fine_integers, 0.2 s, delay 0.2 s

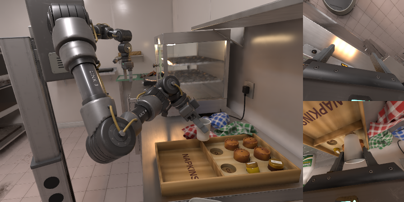R 472 -398 135, 55 -32 -77, 51 86 0, 55. L 416 324 225, 0 0 -100, 0 100 0, 110. Base. Camera 32 -913 456, 39 87 -30, 90 -43 -7
47234,-39771,13530,6551,23751,-2313,5484,41607,32448,22471,-17,31416,-5,11000,0,0,0

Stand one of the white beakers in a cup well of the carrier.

47536,-48502,13582,8487,23212,-3074,5401,41646,32471,22450,-16,31417,2,11000,0,0,0
